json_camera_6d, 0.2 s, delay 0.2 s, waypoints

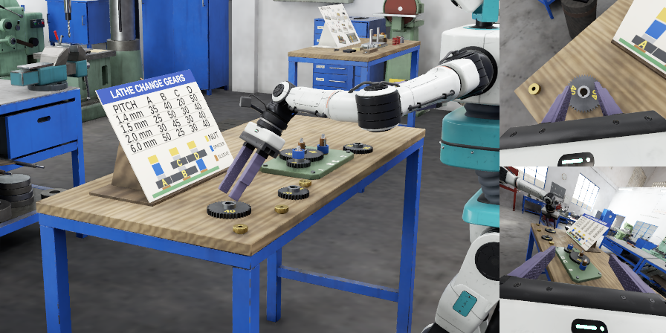R 420 -201 2303, -90 18 -40, -44 -44 78, 128. L -46 57 1812, -53 85 -1, -40 -24 89, 56. Base. Camera 1441, 0 -97 -26
{"right": {"position": [0.420, -0.201, 2.303], "rotation": [0.039, -0.880, -0.474, -0.438, -0.441, 0.783], "gripper": 0.128}, "left": {"position": [-0.046, 0.057, 1.812], "rotation": [-0.750, -0.472, -0.464, -0.396, -0.242, 0.886], "gripper": 0.056}, "base": [0.000, 0.000, 0.000]}

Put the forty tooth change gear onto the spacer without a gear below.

{"right": {"position": [0.420, -0.201, 2.303], "rotation": [0.039, -0.880, -0.474, -0.436, -0.442, 0.784], "gripper": 0.128}, "left": {"position": [-0.051, 0.079, 1.815], "rotation": [-0.749, -0.474, -0.464, -0.395, -0.243, 0.886], "gripper": 0.056}, "base": [0.000, 0.000, 0.000]}
